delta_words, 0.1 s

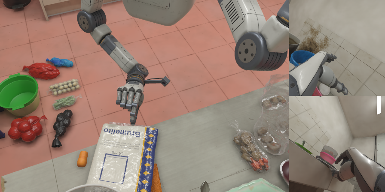R -36 666 414, -12 28 -95, -3 -96 -28, 11, tips 15 28 125, 16 64 126, 6 43 74, -10 40 66, -21 39 60. L 402 142 237, -11 17 -98, -95 27 15, 96, tips 15 12 123, 21 -106 124, 4 -106 125, -13 -107 122, -28 -104 102. Camera 1459, 0 80 60, 100 0 0

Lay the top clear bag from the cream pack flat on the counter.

R down 2 near 11 tipnear 2 close 6t500504499i500496499m500500499r500500499l501500499 L right 0
